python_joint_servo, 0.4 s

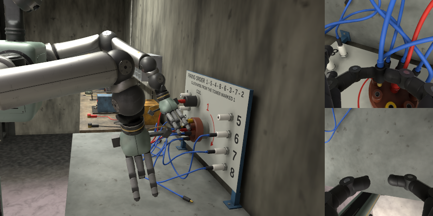R joints 98 91 -86 112 -81 18 -154, 440 -430 257, 21 34 -92, 1 -94 -35, 24, tips 0 -21 129, 23 103 129, 0 20 131, -23 103 129. L joints 111 11 -120 82 -43 6 80, 686 -30 231, 38 -28 -88, 0 95 -31, 8, tips 0 15 127, 23 -76 145, 0 -11 131, -23 -76 146. Torso joints 821. Base. Camera 297 -1124 602, 27 93 -23, 96 -26 6
right.servo_j([1.712, 1.593, -1.509, 1.962, -1.417, 0.314, -2.683])
right.gripper.move(0.024)
right.move_thumb(0.000, -0.021, 0.129)
right.move_index(0.023, 0.103, 0.129)
right.move_middle(0.000, 0.020, 0.131)
right.move_ring(-0.023, 0.103, 0.129)
left.servo_j([1.931, 0.194, -2.100, 1.431, -0.754, 0.105, 1.399])
left.gripper.move(0.008)
left.move_thumb(0.000, 0.015, 0.127)
left.move_index(0.023, -0.076, 0.145)
left.move_middle(0.000, -0.011, 0.131)
left.move_ring(-0.023, -0.076, 0.146)
torso.move(0.821)
base.move(0.000, 0.000, 0.000)

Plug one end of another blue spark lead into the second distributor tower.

right.servo_j([1.712, 1.592, -1.509, 1.961, -1.417, 0.314, -2.683])
right.move_index(0.023, 0.104, 0.128)
right.move_middle(0.000, 0.021, 0.131)
left.servo_j([1.927, 0.185, -2.102, 1.388, -0.759, 0.162, 1.369])
left.gripper.move(0.000)
left.move_thumb(0.000, 0.007, 0.122)
left.move_index(0.023, -0.077, 0.146)
left.move_middle(0.000, 0.001, 0.125)
left.move_ring(-0.023, -0.077, 0.145)
